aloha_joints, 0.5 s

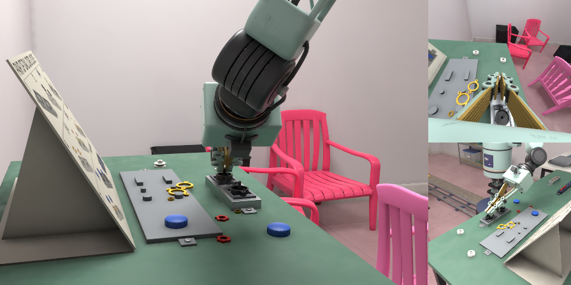R joints -54 63 86 91 -48 140, 818 664 59, 80 -16 -58, -19 -98 0, 5. Torso joints 148. Camera -75 957 293, 94 -28 -21, -29 -96 2
[-0.946, 1.098, 1.492, 1.585, -0.834, 2.442, 0.03, 0.148]

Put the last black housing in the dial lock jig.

[-0.945, 1.087, 1.495, 1.597, -0.831, 2.427, 0.00, 0.147]
